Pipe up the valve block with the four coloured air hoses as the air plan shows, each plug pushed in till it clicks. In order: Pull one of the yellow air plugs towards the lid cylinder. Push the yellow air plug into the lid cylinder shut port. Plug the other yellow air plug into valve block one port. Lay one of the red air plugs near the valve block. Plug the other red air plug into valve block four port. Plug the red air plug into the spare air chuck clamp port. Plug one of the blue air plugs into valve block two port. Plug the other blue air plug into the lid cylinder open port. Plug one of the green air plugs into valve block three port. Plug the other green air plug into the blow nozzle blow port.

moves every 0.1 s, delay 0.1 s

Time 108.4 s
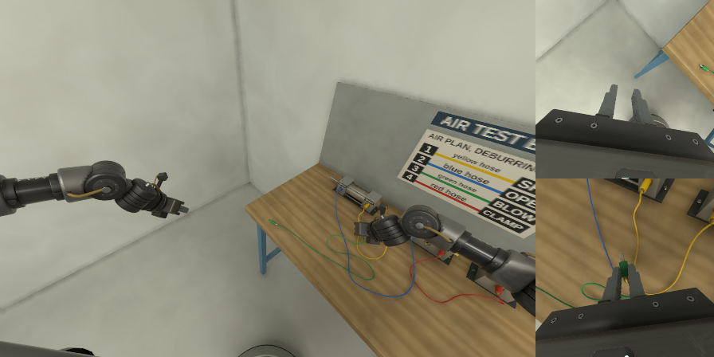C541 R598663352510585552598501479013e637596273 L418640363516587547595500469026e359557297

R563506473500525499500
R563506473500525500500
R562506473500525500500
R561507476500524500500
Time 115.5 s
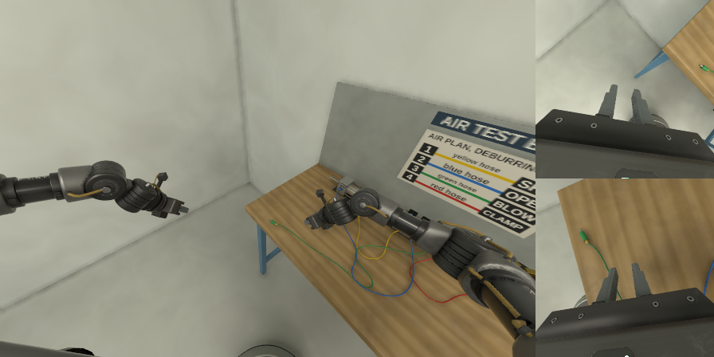C541 R541663367471585543582500557025e610599298 L418640363516587547595500469026e359556297

R443509511501478501500
R457507509501483500500
R471505506500489500500
R485502502500494500500
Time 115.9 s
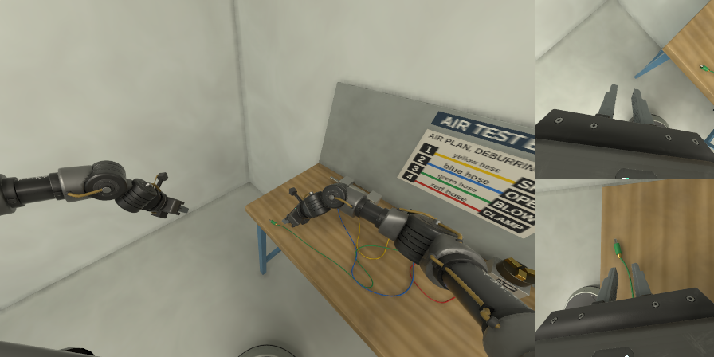C541 R519667371459585533562500578025e592598307 L418640363516587547595500469026e359556297

hold
hold
R501500500
hold
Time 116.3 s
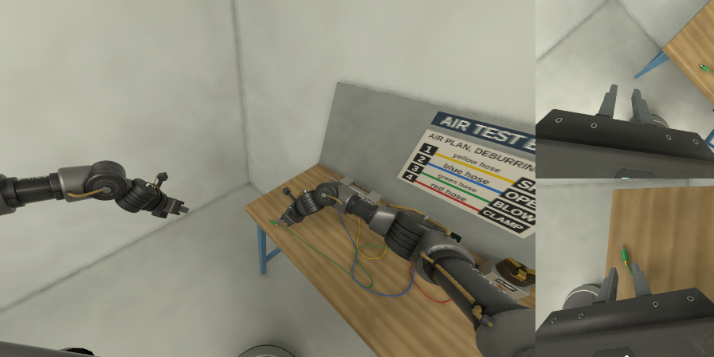C541 R515668372457585530558500582025e588598308 L418640363516587547595500469026e359556297

R497505502500501500500
R493513505500502500500
R488523508500502500500
R485531511500502500500
